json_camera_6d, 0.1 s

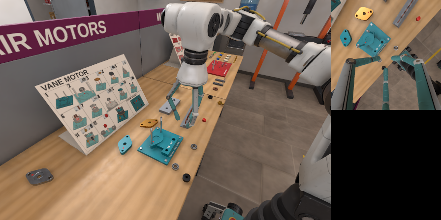R 71 32 527, -3 79 61, 94 22 -24, 39, tips 0 -26 200, 22 13 200, -22 13 200. Base. Camera 1377, 4 -79 -61
{"arm": {"position": [0.071, 0.032, 0.527], "rotation": [0.329, -0.574, 0.750, 0.944, 0.223, -0.244], "gripper": 0.039, "thumb": [0.000, -0.026, 0.200], "index": [0.022, 0.013, 0.200], "middle": [-0.022, 0.013, 0.200]}, "base": [0.000, 0.000, 0.000]}

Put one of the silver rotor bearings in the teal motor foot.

{"arm": {"position": [0.049, 0.108, 0.525], "rotation": [0.099, -0.601, 0.793, 0.994, 0.086, -0.059], "gripper": 0.039, "thumb": [0.000, -0.026, 0.199], "index": [0.023, 0.013, 0.200], "middle": [-0.023, 0.013, 0.200]}, "base": [0.000, 0.000, 0.000]}
